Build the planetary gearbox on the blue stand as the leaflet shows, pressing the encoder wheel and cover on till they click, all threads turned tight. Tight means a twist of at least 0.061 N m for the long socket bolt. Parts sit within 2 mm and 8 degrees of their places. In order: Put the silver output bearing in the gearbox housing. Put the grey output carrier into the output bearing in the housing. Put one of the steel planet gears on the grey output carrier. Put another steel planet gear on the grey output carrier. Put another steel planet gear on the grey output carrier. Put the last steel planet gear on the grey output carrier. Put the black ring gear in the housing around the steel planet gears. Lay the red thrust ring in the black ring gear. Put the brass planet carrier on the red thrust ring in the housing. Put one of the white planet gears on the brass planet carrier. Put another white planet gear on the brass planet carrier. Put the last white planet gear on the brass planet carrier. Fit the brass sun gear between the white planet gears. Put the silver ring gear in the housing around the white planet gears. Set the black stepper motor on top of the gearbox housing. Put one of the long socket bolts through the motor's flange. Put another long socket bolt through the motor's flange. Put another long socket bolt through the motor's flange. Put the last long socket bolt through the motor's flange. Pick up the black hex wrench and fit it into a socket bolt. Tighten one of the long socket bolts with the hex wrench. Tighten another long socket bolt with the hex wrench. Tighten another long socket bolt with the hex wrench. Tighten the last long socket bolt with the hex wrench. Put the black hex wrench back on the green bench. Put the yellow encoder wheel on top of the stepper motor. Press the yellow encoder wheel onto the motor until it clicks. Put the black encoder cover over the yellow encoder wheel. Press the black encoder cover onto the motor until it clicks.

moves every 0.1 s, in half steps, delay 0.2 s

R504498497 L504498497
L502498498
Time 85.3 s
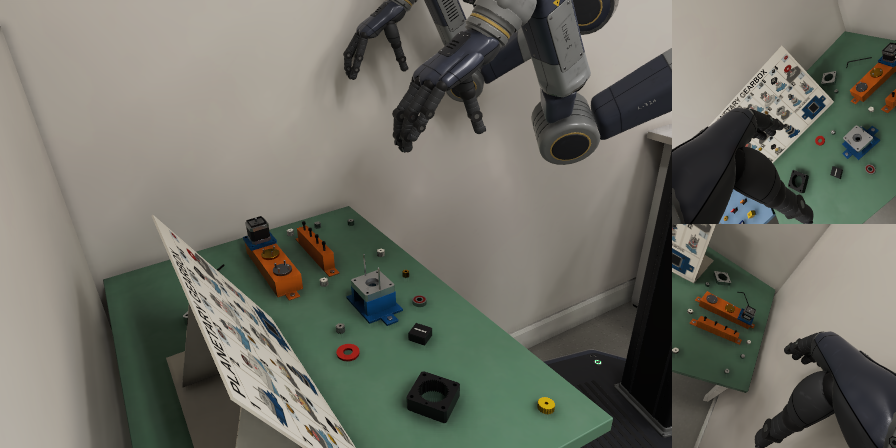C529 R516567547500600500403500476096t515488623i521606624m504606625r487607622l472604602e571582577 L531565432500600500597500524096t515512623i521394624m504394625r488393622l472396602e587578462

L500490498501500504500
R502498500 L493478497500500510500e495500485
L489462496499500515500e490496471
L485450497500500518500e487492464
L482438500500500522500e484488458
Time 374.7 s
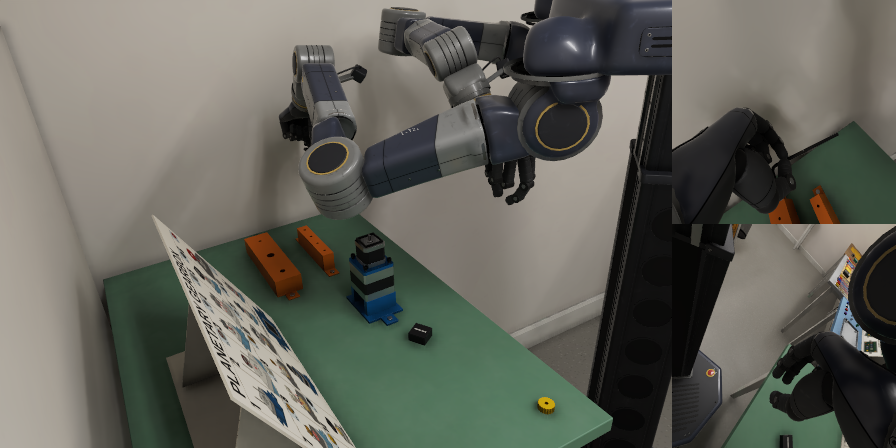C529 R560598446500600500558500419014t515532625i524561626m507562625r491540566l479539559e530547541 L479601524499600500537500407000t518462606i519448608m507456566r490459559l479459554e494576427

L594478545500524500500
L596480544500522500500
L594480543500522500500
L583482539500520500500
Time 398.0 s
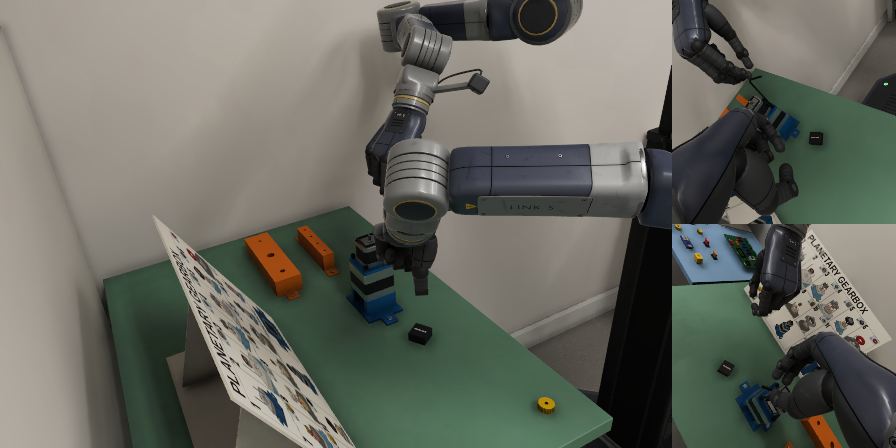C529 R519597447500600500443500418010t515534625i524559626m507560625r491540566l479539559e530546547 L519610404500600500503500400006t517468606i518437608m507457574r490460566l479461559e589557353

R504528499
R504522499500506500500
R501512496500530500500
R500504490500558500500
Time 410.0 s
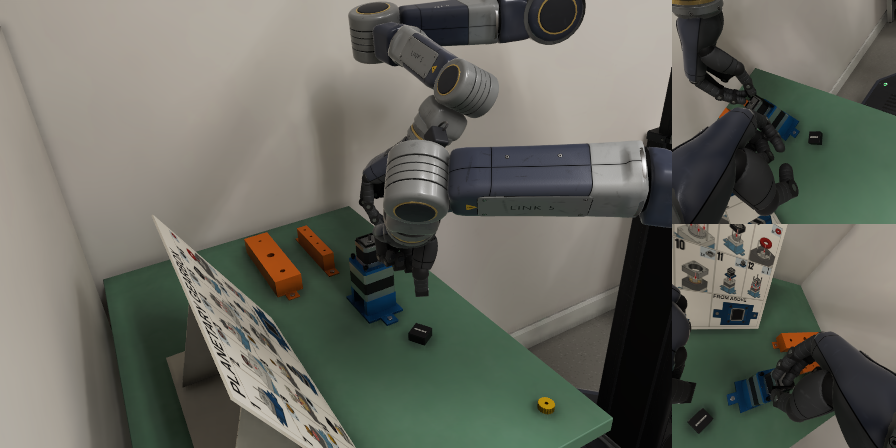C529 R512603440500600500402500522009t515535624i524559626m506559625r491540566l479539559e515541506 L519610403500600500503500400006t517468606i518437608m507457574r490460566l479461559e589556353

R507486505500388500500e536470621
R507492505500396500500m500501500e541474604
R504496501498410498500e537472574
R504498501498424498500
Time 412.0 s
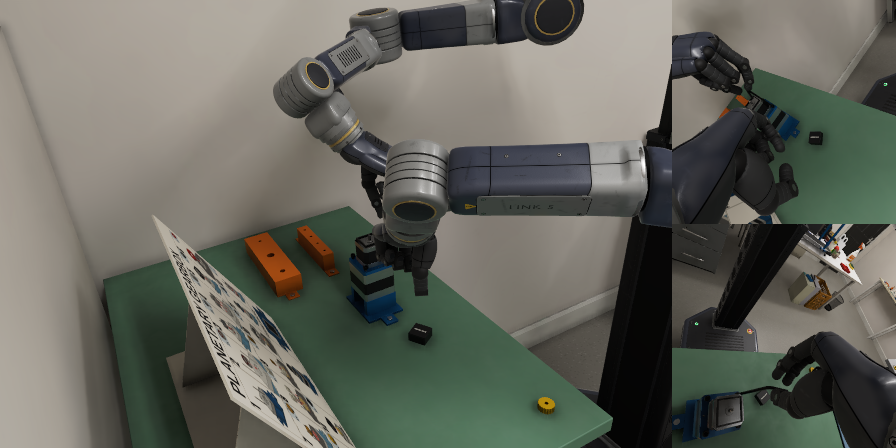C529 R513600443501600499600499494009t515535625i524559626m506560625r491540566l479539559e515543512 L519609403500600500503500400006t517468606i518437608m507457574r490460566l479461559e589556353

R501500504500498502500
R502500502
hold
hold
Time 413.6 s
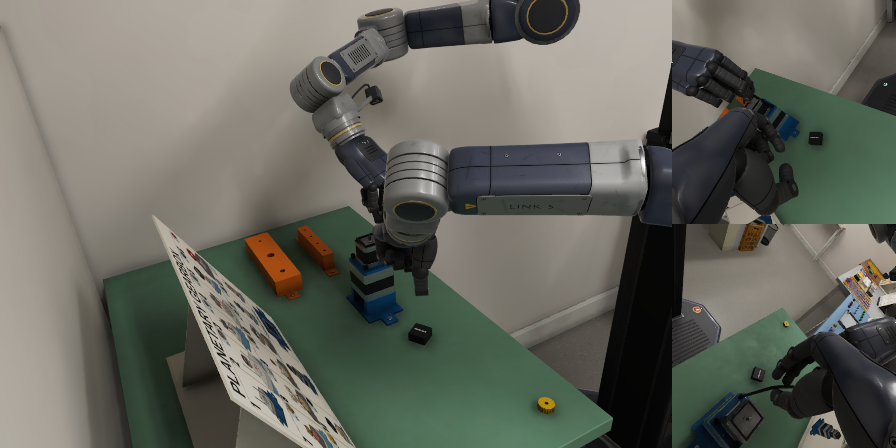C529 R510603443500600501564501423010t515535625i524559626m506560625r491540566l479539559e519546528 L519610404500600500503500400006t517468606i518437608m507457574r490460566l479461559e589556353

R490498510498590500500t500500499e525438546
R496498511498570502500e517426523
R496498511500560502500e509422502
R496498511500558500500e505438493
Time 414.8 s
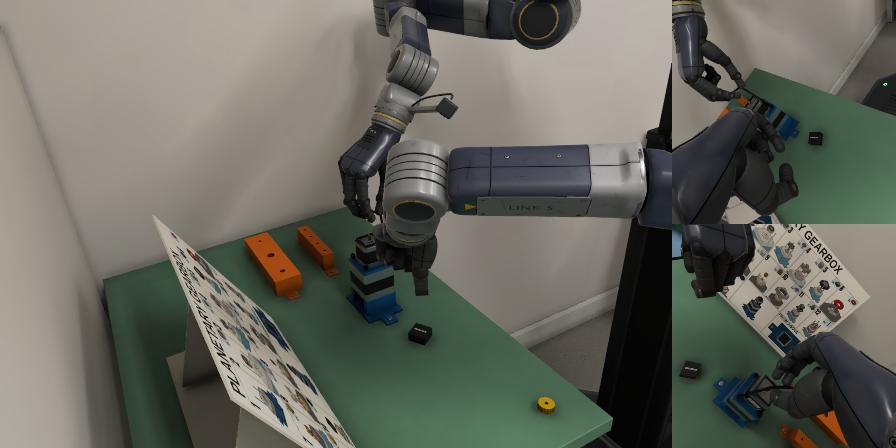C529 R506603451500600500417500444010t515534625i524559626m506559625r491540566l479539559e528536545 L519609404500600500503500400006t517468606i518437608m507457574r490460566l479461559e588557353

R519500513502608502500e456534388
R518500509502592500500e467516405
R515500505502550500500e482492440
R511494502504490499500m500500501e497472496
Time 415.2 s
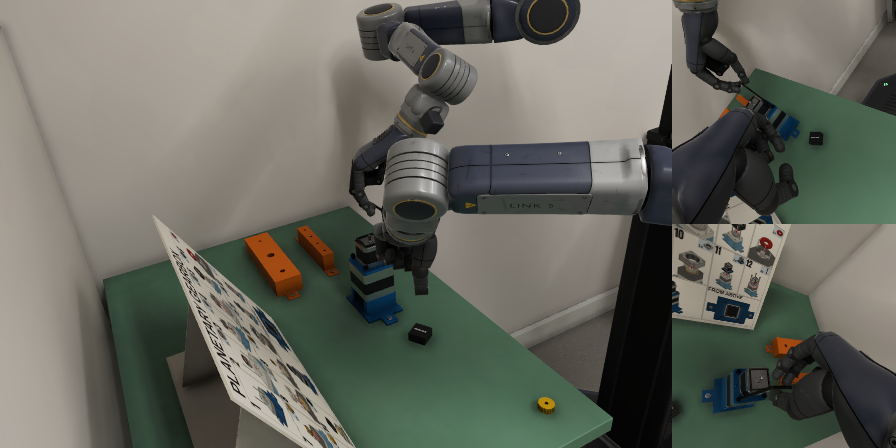C529 R509603454500600499402500518009t515534624i524559626m506559625r491540566l479539559e519544527 L519609404500600500503500400006t517468606i518437608m507457574r490460566l479461559e589556353

R509490502504438499500e515472556
R507482505502404500500m500501500e537468603
R507482505500392500500m500500499e555464615
R507488503500396500500t500499500e561466604
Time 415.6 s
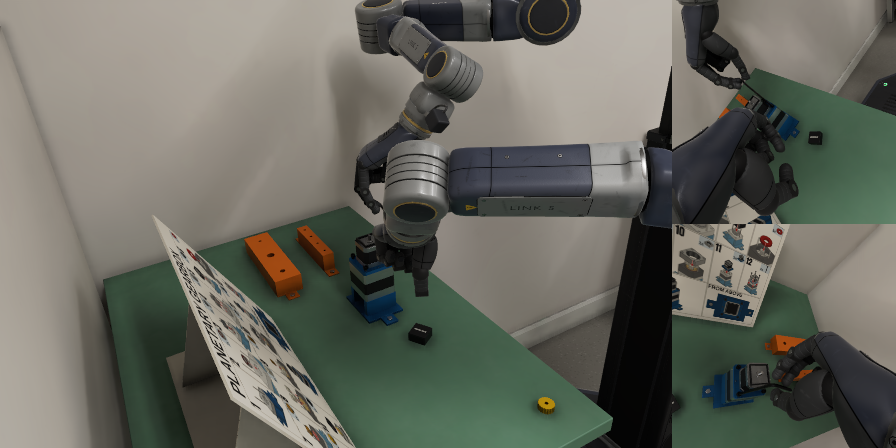C529 R511602454500600500400500501009t515535624i524559626m506559626r491540566l479539559e518541526 L519610403500600500503500400006t517468606i518437608m507457574r490460566l479461559e589556353

R506494501500404498500e557464583
R504494499500416498500
R502496502498430500500
R502500502498436500500
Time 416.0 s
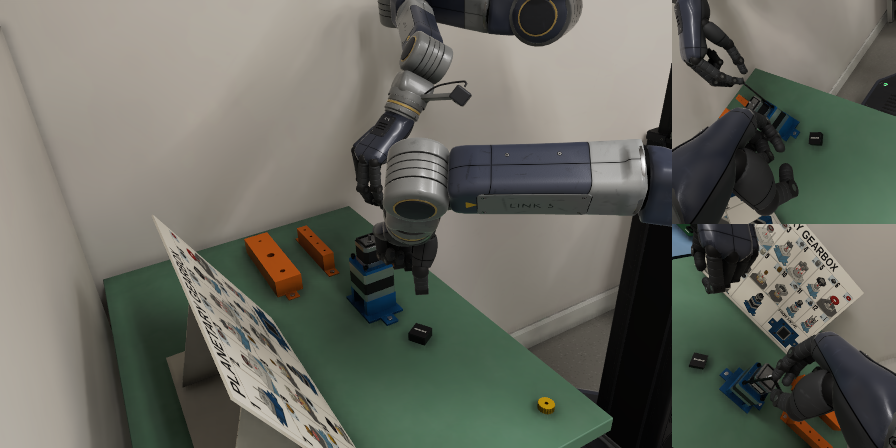C529 R512600455500600501426501433010t515534624i524559626m506559625r491540566l479539559e530533548 L519609404500600500503500400006t517468606i518437608m507457574r490460566l479461559e589556353

R502498502498438500500
R500496502498438500500
R500498502498438498500e499532504
R502498502500438498500
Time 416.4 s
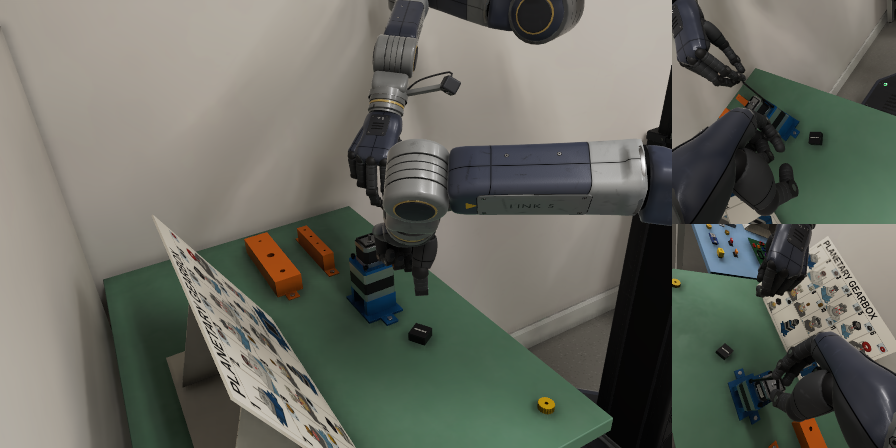C529 R512600455499600501465501406010t515534624i524559626m506559625r491540566l479539559e535527553 L519610404500600500503500400006t517468606i518437608m507457574r490460566l479461559e589556353

R504498501500432500500
R502498502500416500500e471564469
R500500502500402500500e457546445
R500500502500392500500
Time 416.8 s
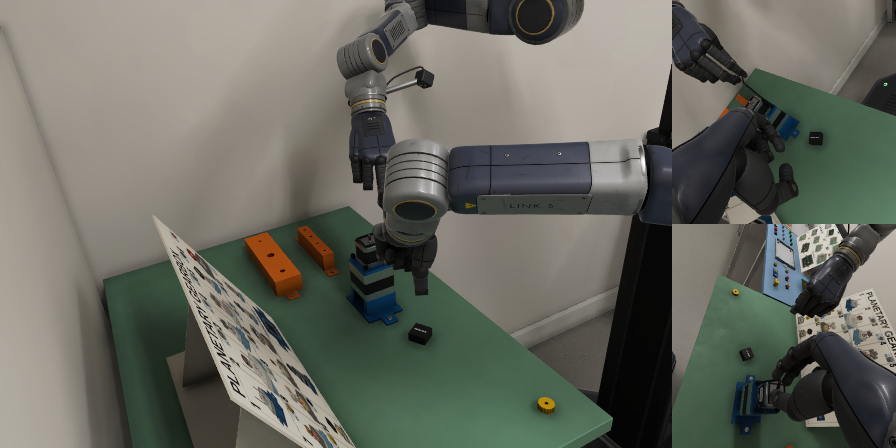C529 R512600456500600501514501401010t515534624i524559626m506559625r491540566l479539559e534537553 L519610404500600500503500400006t517468606i518437608m507457574r490460566l479461559e589556353

R500500502500384502500e443510409
R500500502502382502500
R500498502502386502500e452492393
R500498500502402500500
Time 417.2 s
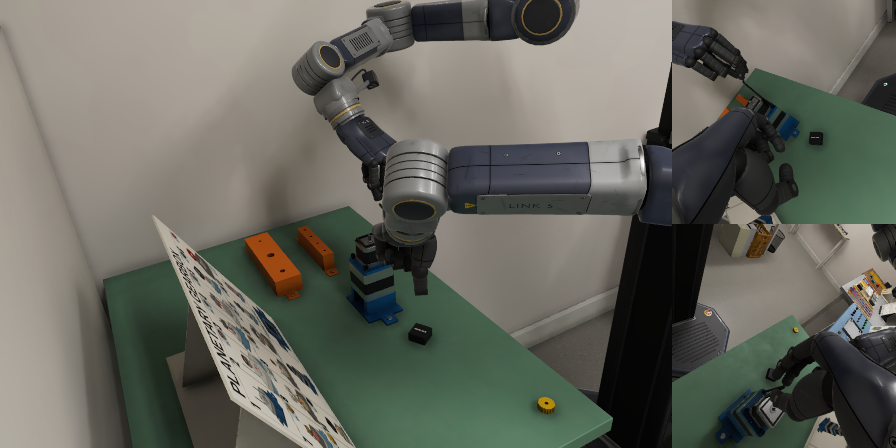C529 R511600456499600499582500443010t515534624i524559626m506559625r491540566l479539559e524544539 L519609404500600500503500400006t517468606i518437608m507457574r490460566l479461559e589556353

R498498500502424502500e477482427
R498498502502456502500
R500498502
hold
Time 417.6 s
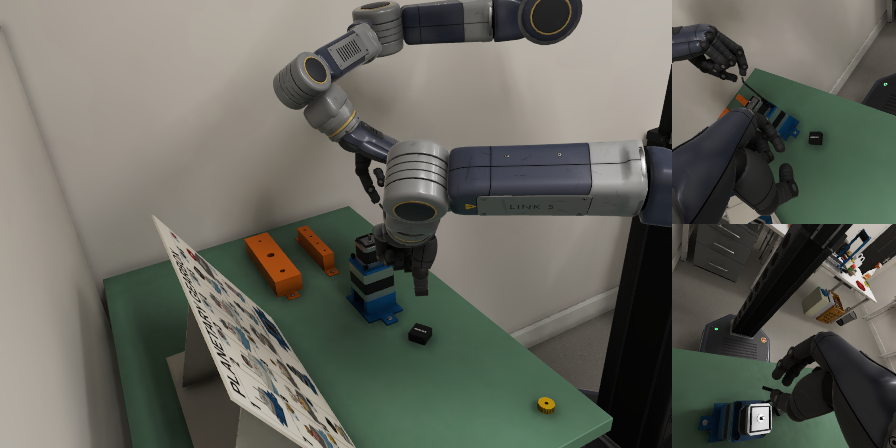C529 R511599456500600499600500505010t515534624i524559626m506559625r491540566l479539559e517542520 L519610403500600500503500400006t517468606i518437608m507457574r490460566l479461559e589556353

hold
hold
R500506502
R498512502
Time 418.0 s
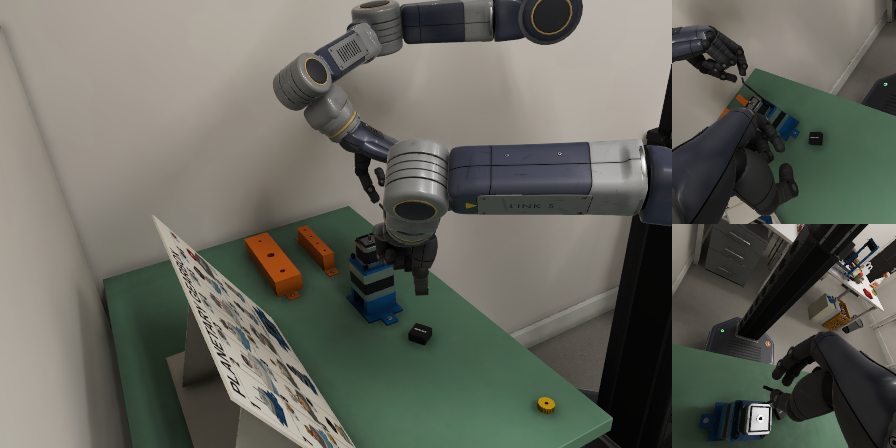C529 R511599457500600500600500507010t515534624i524559626m506559625r491540566l479539559e516541518 L519609404500600500503500400006t517468606i518437608m507457574r490460566l479461559e589556353

R500516502
R502516502500506500500
R504510499500530500500
R506502499500558502500e513508546
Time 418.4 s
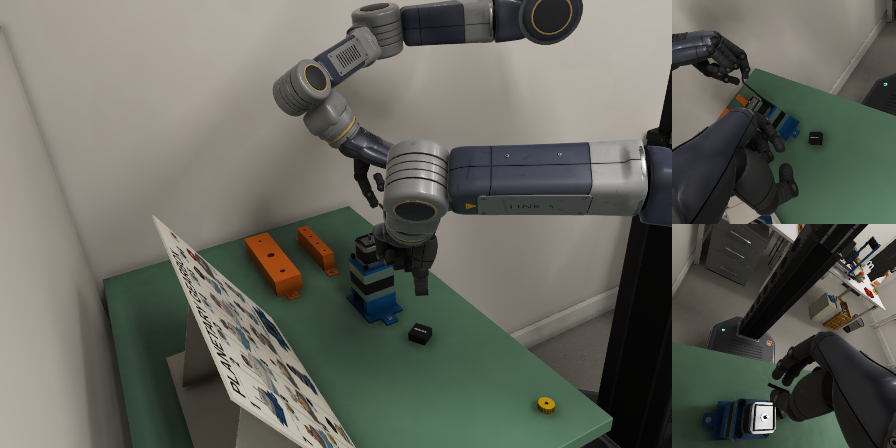C529 R510602457500600500600500507010t515534624i524559626m506559625r491540566l479539559e516542518 L519610404500600500503500400006t517468606i518437608m507457574r490460566l479461559e589556353

R514500499500588502500
R522500498498608500500e542514602
R529498494498616500500e551502602
R531496490498616500500t500501500e555492593
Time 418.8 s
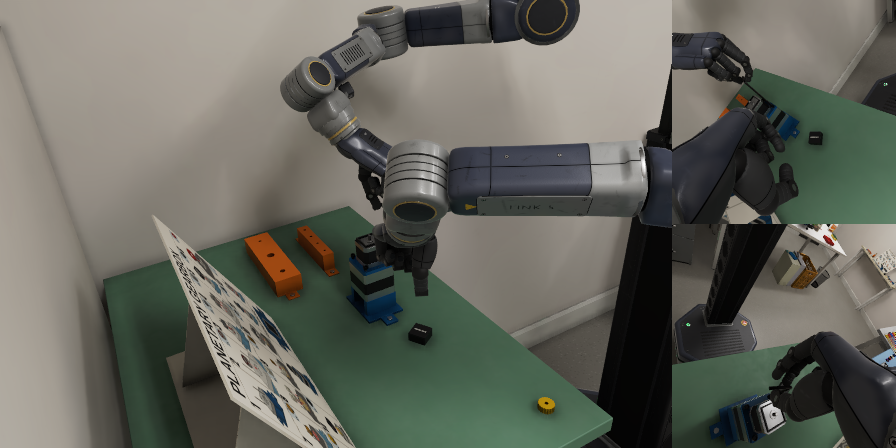C529 R512604456499600501590501457010t515534624i524559626m506559625r491540566l479539559e520545529 L519610403500600500503500400006t517468606i518437608m507457574r490460566l479461559e589556353

R525498483498608500500e549484574
R520498480498598500500e534462548
R517498480498584502500e514424518
R513498483498568502500e502416498
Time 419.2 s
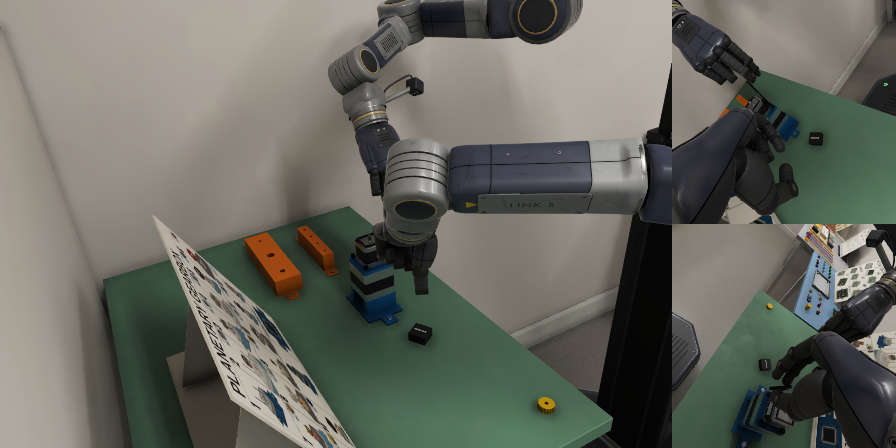C529 R517603454500600501529501404010t515534624i524559626m506560625r491540566l479539559e530543548 L519609404500600500503500400006t517468606i518437608m507457574r490460566l479461559e589556353

R509498486498556500500e494428481
R509500486498552500500e493466483
R507498486500552500500t500501501e489504486
R505498485500558500500e481532485
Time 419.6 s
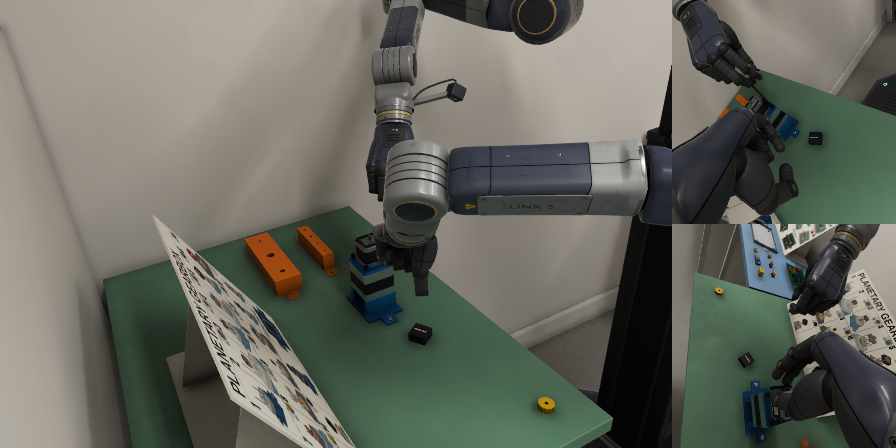C529 R519604451500600501480501402010t515534624i524559626m506560625r491540566l479539559e532527549 L519610404500600500503500400006t517468606i518437608m507457574r490460566l479461559e588556353

R499498484498564500500e475544476
R497500482498566500500
R496500480500574502500t500501499
R489498476500594502500m500500501e445548397
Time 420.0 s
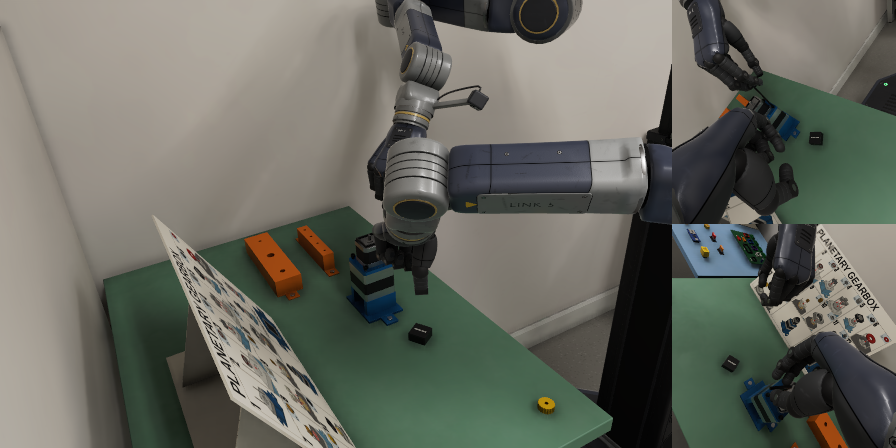C529 R519604447500600500440500420010t515534625i524559626m506560625r491540566l479539559e529532546 L519609404500600500503500400006t517468606i518437608m507457574r490460566l479461559e589555353

R483498475500612500500e444544362
R477500478500618502500m500499500e457546354
R479500486502612502500e474530367
R482500493502594500500t501501499e485486393
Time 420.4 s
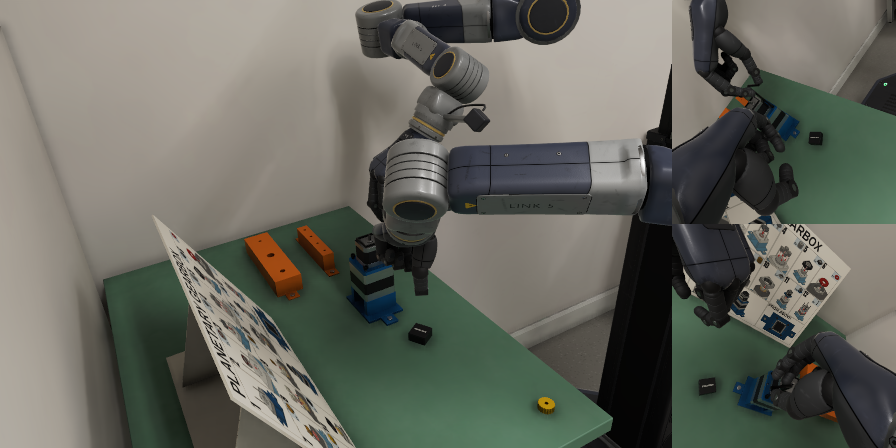C529 R516603442500600499402500479010t515534624i524559626m506560626r491540566l479539559e519543526 L519610404500600500503500400006t517468606i518437608m507457574r490460566l479461559e588556353

R489498498502556500500e491454434
R496494501502496502500e496446491
R502488502502442500500m500499499e501468549
R505482503502406498500e512472593
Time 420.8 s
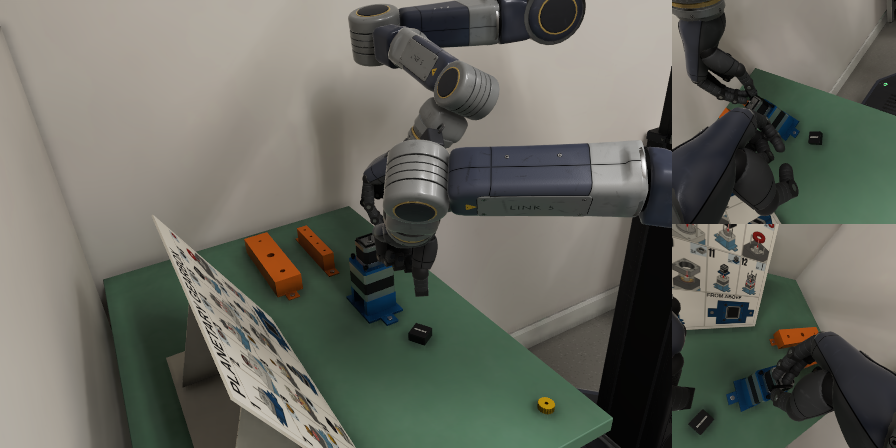C529 R512603440499600500405500532009t515535624i524559626m506560626r491540566l479539559e515542505 L519610403500600500503500400006t517468606i518437608m507457574r490460566l479461559e589556353

R505480503500390500500t500499501e525468615
R507486503500388500500m500501500e535468617
R507492503500394500500e540474602
R505496503498412500500e536476581
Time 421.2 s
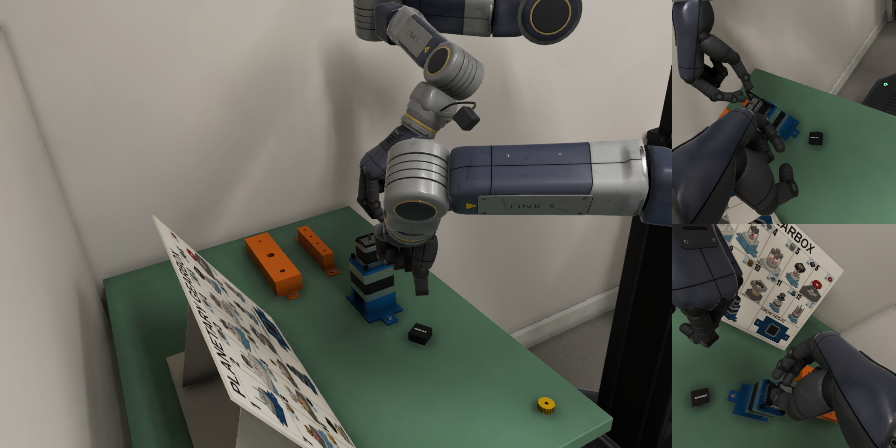C529 R513600441500600501407500464009t515535624i524559626m506559625r491540566l479539559e517534521 L519610404500600500503500400006t517468606i518437608m507457574r490460566l479461559e589556353

R502498502498426498500
R502500502500434498500
R502498502498436498500
R502498502498438500500
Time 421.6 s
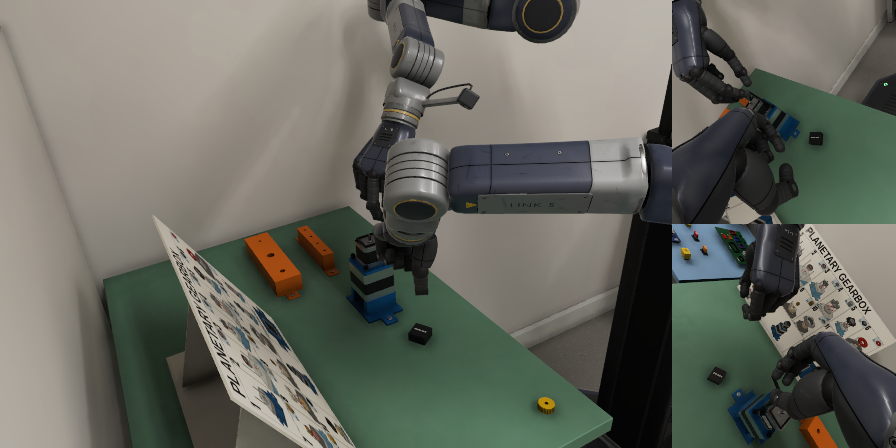C529 R514600441500600502447501415010t515534625i524559626m506559625r491540566l479539559e524528538 L519609404500600500503500400006t517468606i518437608m507457574r490460566l479461559e589555353

R500496502498440500500e502526508
R502498502498440500500
R502498502500432500500
R503500504500420500500e483568475 Le498500500
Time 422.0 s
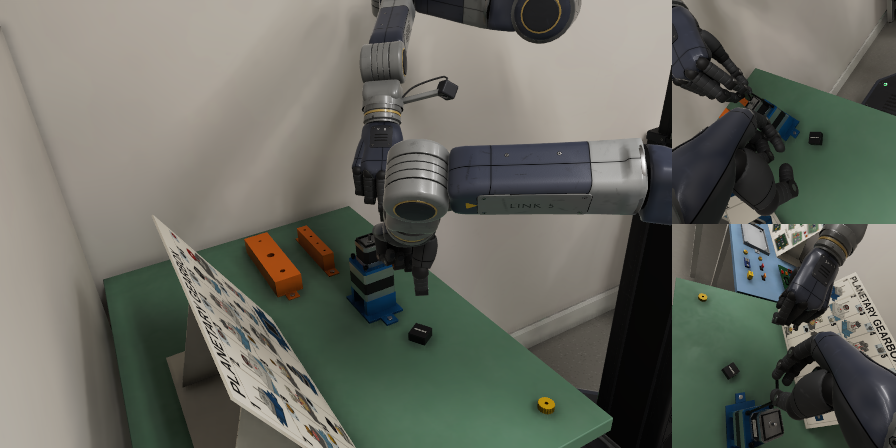C529 R513600442499600501489501401010t515534625i524559626m506559625r491540566l479539559e526528542 L519609404500600500503500400006t517468606i518437608m507457574r490460566l479461559e589556353

R502500502500410500500
R500498502500398500500e465540427
R501498504502386500500
R500500502502382500500e462506389
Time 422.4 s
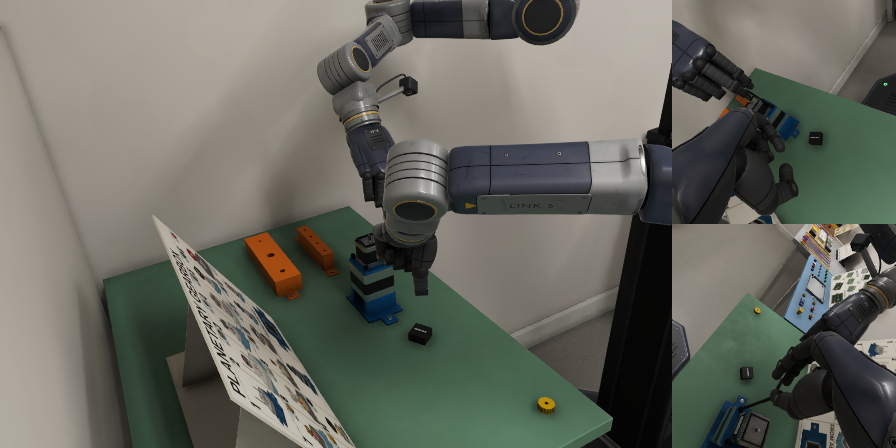C529 R513600442499600500549500413010t515534625i524559626m506560625r491540566l479539559e523541538 L519610404500600500503500400006t517468606i518437608m507457574r490460566l479461559e588556353

R500500500502386500500
R500498500502402502500e480488400
R500498502502424502500 Le497508505
R500498502502456502500
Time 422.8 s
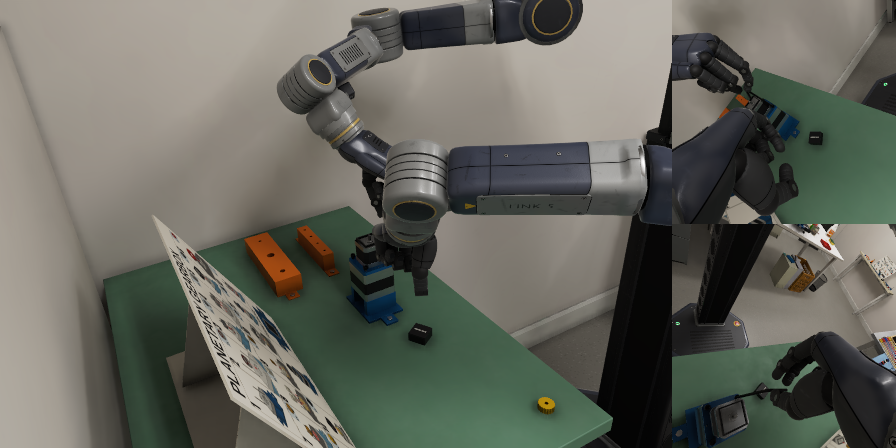C529 R513600443500600500598499478010t515534625i524559626m506560625r491540566l479539559e516544517 L519610404500600500503500400006t517468606i518437608m507457574r490460566l479461559e589555353

hold
hold
hold
hold
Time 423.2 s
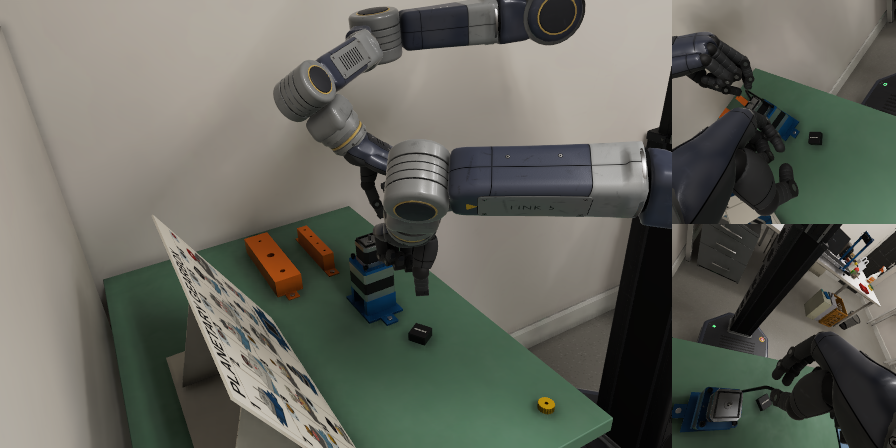C529 R513600443500600500600500506010t515534625i524559626m506560625r491540566l479539559e515542507 L519609404500600500503500400006t517468606i518437608m507457574r490460566l479461559e589556353

Re502512498
Re501520496
Re504530497
R500502502500496500500
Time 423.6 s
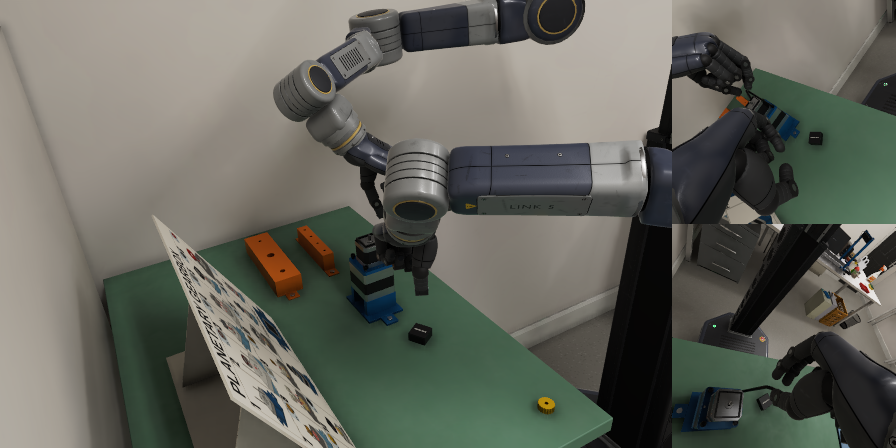C529 R513600443500600501600500505010t515534625i524559626m506560625r491540566l479539559e515543507 L519609403500600500503500400006t517468606i518437608m507457574r490460566l479461559e589556353

R500508502500492500500
R502514502e498496488
R502518500
R504512499498520500500
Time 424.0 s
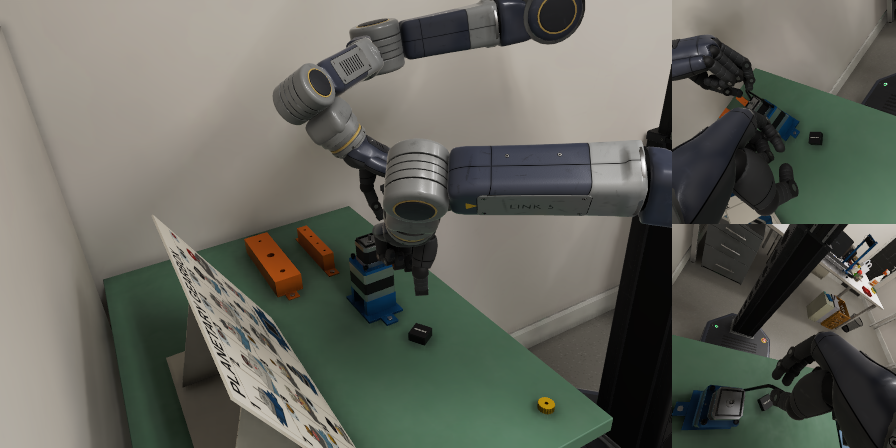C529 R512601443500600501600500509010t515534625i524559626m506560625r491540566l479539559e515547506 L519610404500600500503500400006t517468606i518437608m507457574r490460566l479461559e589556353

R506504501498550500500
R503500504500580500500
R496500503500604502500
R488498502498616502500e532524600
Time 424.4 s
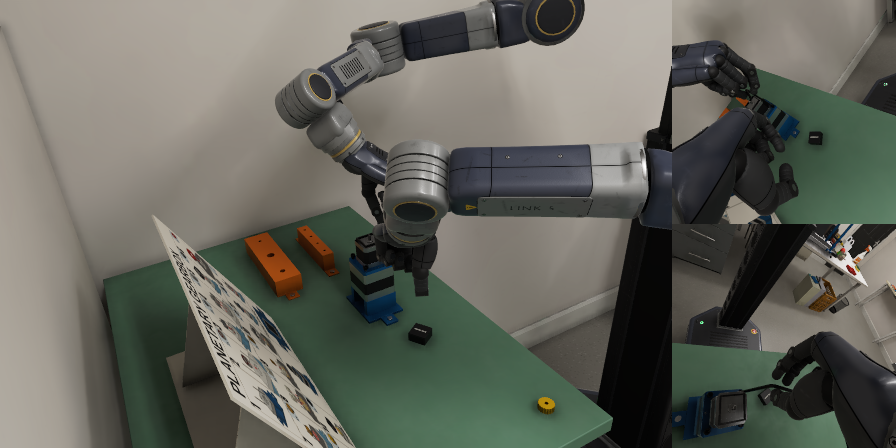C529 R513603443500600500599500484010t515534625i524559626m506560625r491540566l479539559e516549510 L519610403500600500503500400006t517468606i518437608m507457574r490460566l479461559e589556353

R482498503498618500500e538512599
R481498508498614500500e541502592
R484498511498610500500e541492582
R486498513498602500500e536478568
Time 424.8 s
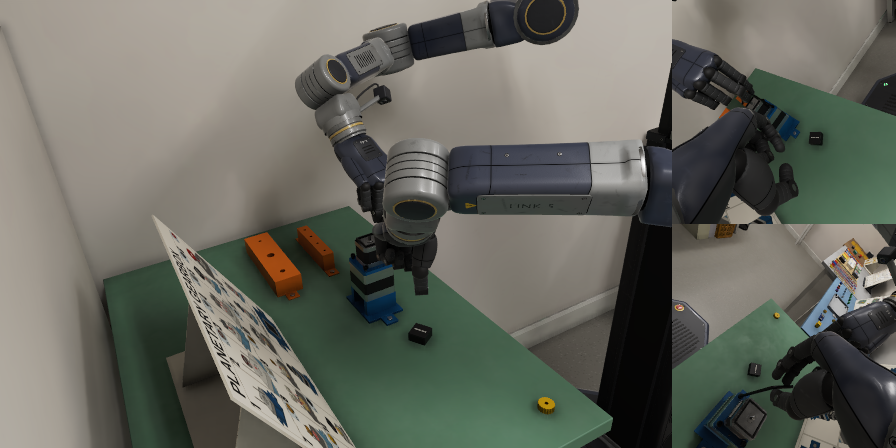C529 R509604443500600501553501415010t515534625i524559626m506560625r491540566l479539559e522554531 L519609404500600500503500400006t517468606i518437608m507457574r490460566l479461559e589556353

R493498514498590500500
R496498513498582500500m500499501e518480531
R499498515500580500500e512492518
R501500514500580500500
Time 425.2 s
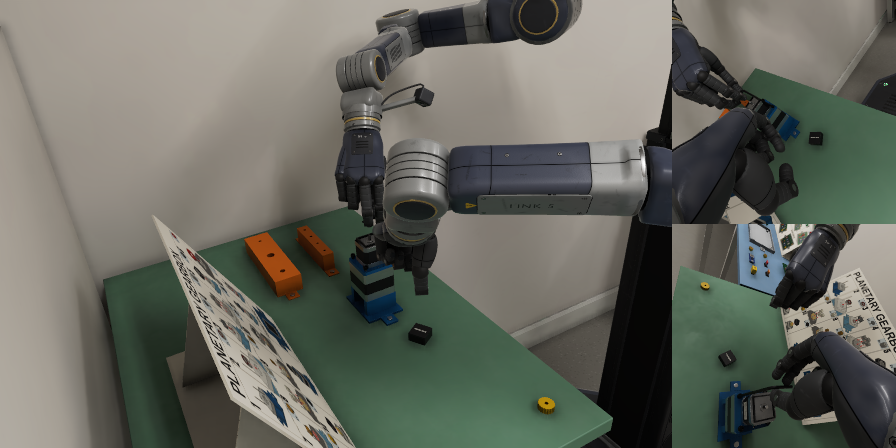C529 R506603446500600500483500401010t515534625i524559626m506560625r491540566l479539559e530549546 L519609404500600500503500400006t517468606i518437608m507457574r490460566l479461559e589556353

R501500516500578502500t500501499m500499499
R503500516500584500500
R507498517500596500500
R509498517500604502500e461534428
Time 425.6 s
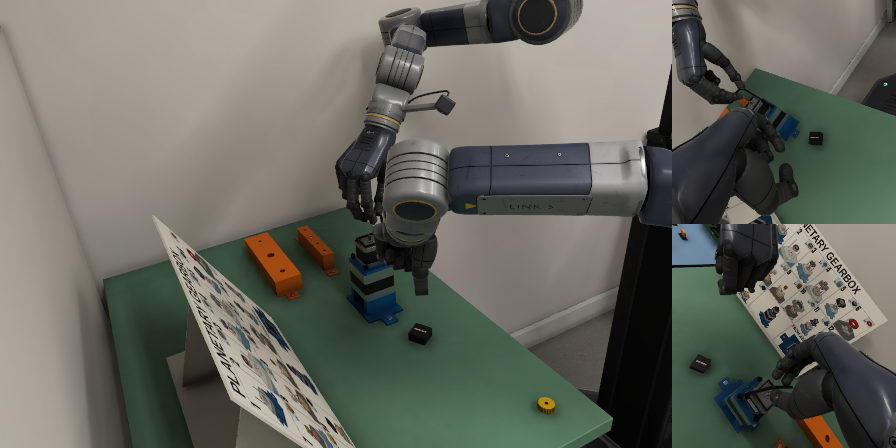C529 R506604450500600500431500428010t515534624i524559626m506559626r491540566l479539559e531550548 L519609404500600500503500400006t517468606i518437608m507457574r490460566l479461559e589556353

R513500516502612502500e452532401
R517500515502612500500e456528388
R520500510502596500500e460500402
R517498505502562500500t500501501e468464429
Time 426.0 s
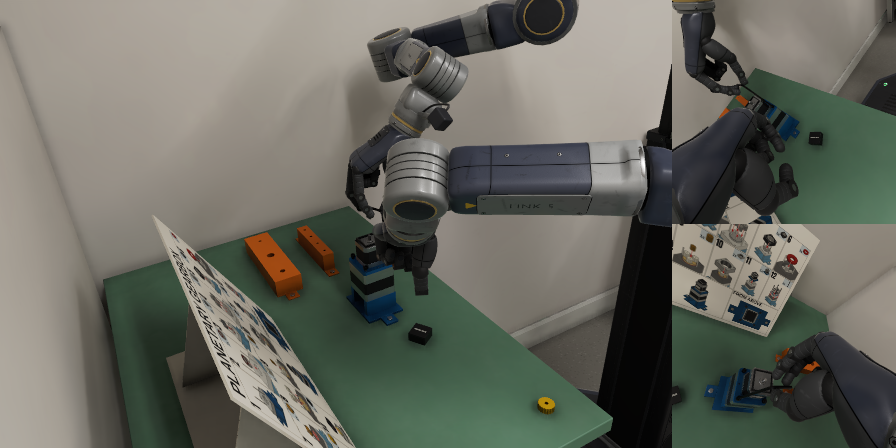C529 R508604453500600499400500498010t515534624i524559626m507559625r491540566l479539559e525557535 L519609404500600500503500400006t517468606i518437608m507457574r490460566l479461559e589556353

R511494502504502501500m499499500e479432488
R507492503504448499500e502438542
R507486505502412498500e528458592
R507482505500396498500t500499500m501501500e549468617
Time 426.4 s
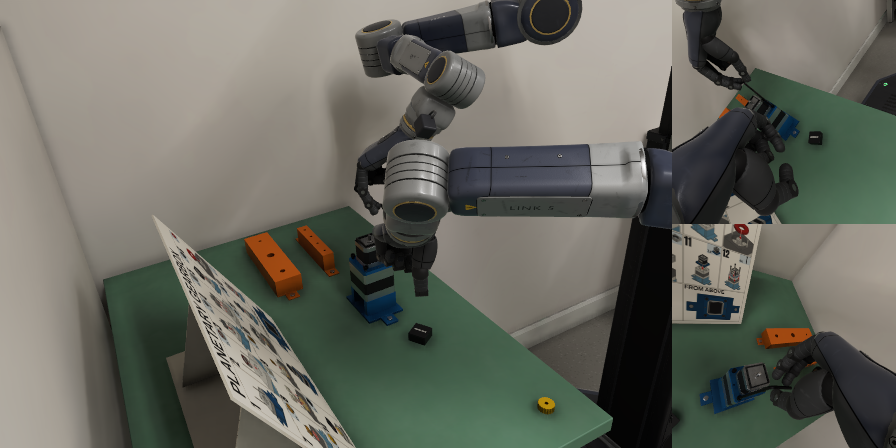C529 R510603454499600500403499523009t515535625i524559626m506559625r491540566l479539559e518551522 L519610403500600500503500400006t517468606i518437608m507457574r490460566l479461559e589556353

R507484503500394500500m501501500e559466613
R506490501500398500500e559464592
R506494501500412500500e548466566
R504496501498426500500e534448538
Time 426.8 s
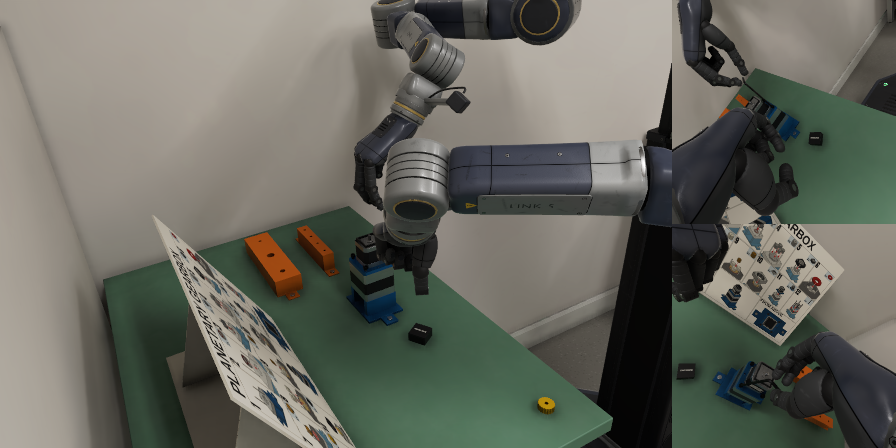C529 R512600455500600501413501451010t515534625i524559626m506559625r491540566l479539559e527542544 L519609404500600500503500400006t517468606i518437608m507457574r490460566l479461559e589556353

R502498502498434500500e519416513
R500498502498438500500e509412496
R498498502498442500500
R498496500498444500500
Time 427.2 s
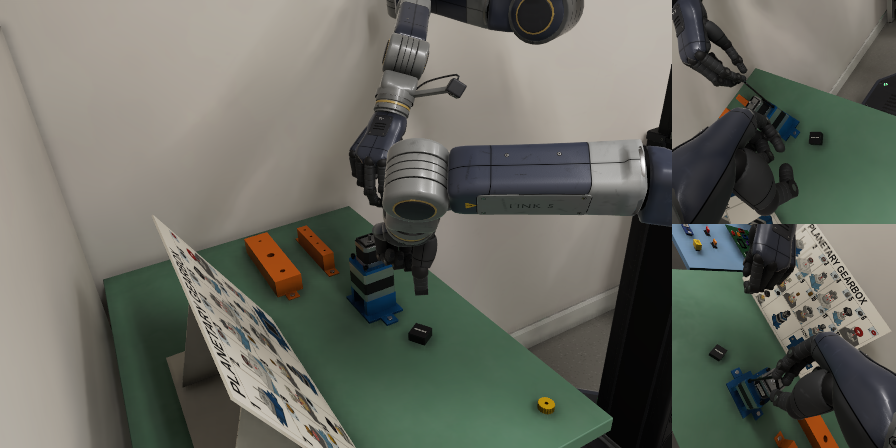C529 R513600455500600501452501412010t515534625i524559626m507559625r491540566l479539559e535529553 L519609404500600500503500400006t517468606i518437608m507457574r490460566l479461559e589556353

R500498502498442498500
R502498502500440498500e489560498
R502498502500428500500
R502498502500410502500e466558460
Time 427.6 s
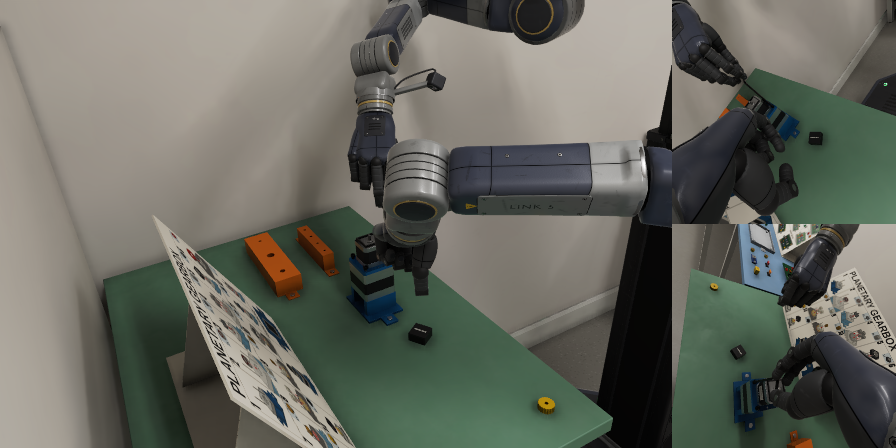C529 R512600456500600500493500400010t515534625i524559626m507559625r491540566l479539559e535531554 L519610404500600500503500400006t517468606i518437608m507457574r490460566l479461559e589556353

R502500502500396500500e454540440
R500500502500388500500
R498500502502384502500e442506401
R498500502502382502500
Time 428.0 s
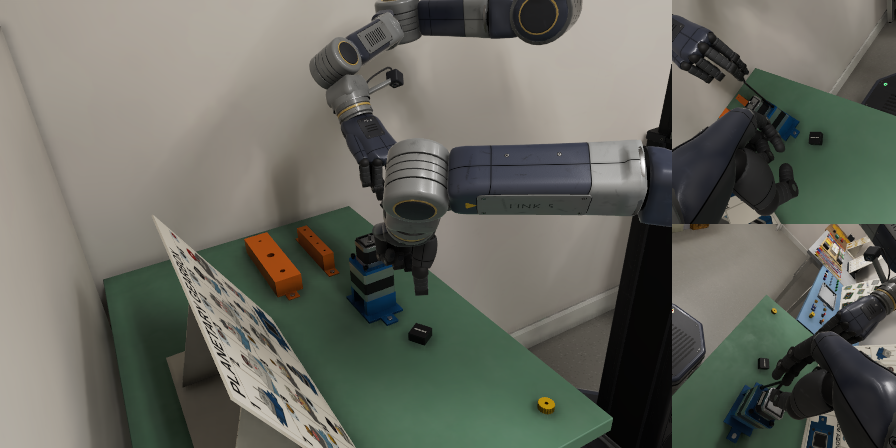C529 R512600456500600500558500418010t515534625i524559626m507559625r491540566l479539559e529542546 L519610404500600500503500400006t517468606i518437608m507457574r490460566l479461559e589556353

R498498500502392502500e457492394
R500498500502410502500
R500498502502440502500e482486440
R500498502502474502500
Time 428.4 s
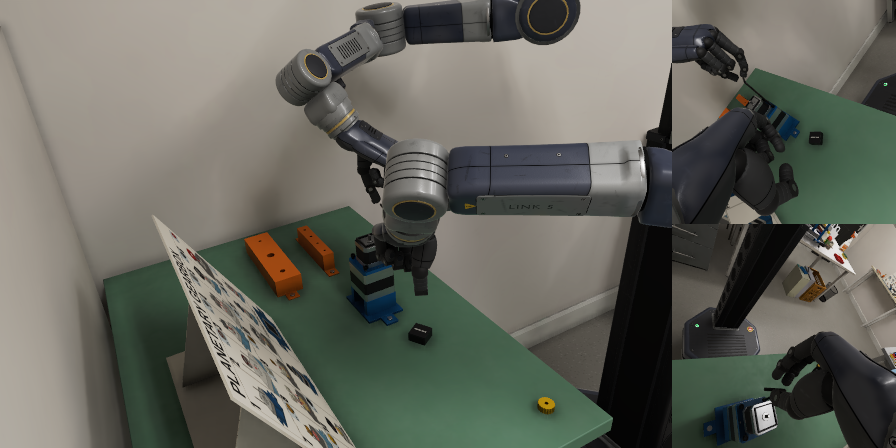C529 R511600456500600499599500487010t515534625i524559626m507559625r491540566l479539559e519543526 L519609404500600500503500400006t517468606i518437608m507457574r490460566l479461559e589556353

hold
hold
R502500500500500500500
hold
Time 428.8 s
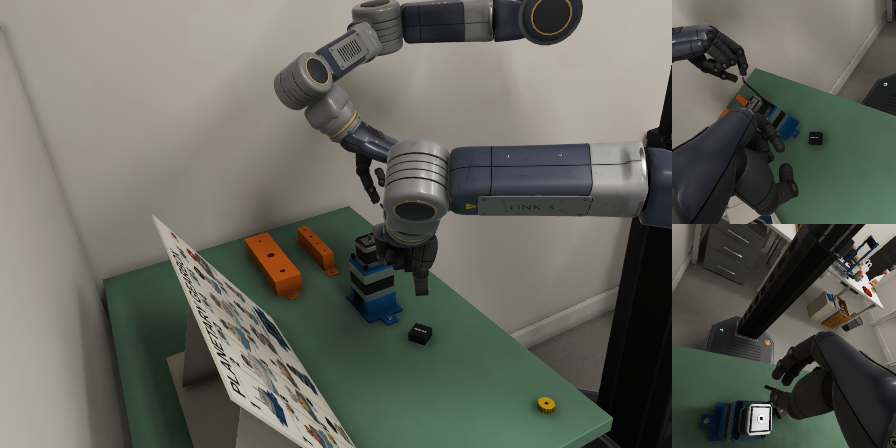C529 R511600457500600500600500506010t515534625i524559626m507559625r491540566l479539559e516541519 L519609404500600500503500400006t517468606i518437608m507457574r490460566l479461559e589556353

hold
R502504500500498500500
R500510502500494500500
R500516502
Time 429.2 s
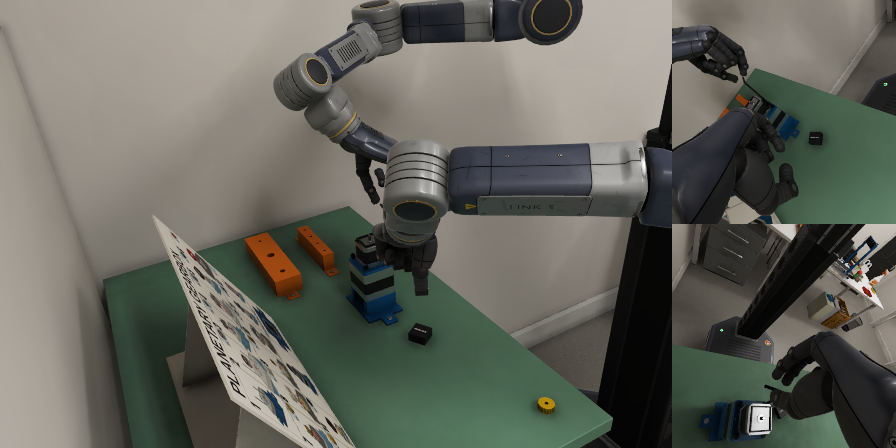C529 R511600457500600500600500506010t515534625i524559626m507559625r491540566l479539559e516541519 L519610404500600500503500400006t517468606i518437608m507457574r490460566l479461559e589556353

R502518500500504500500
R504510499500530500500
R506502501500560502500e514510548
R512498500500588502500e525508577
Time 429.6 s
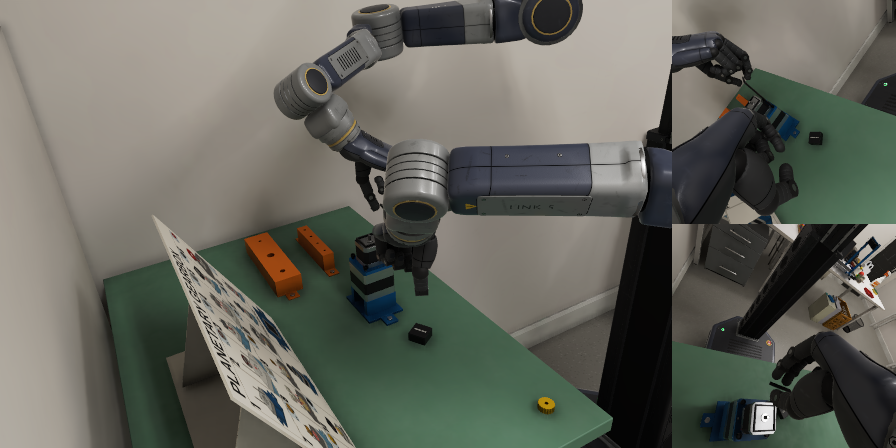C529 R511603456500600500600500504010t515534625i524559626m507559625r491540566l479539559e516543518 L519610404500600500503500400006t517468606i518437608m507457574r490460566l479461559e589556353

R520500498500608500500e540508598
R527500495498616500500e551506604
R531498490498616500500e555496595
R528496484498608500500t500501499e550480576
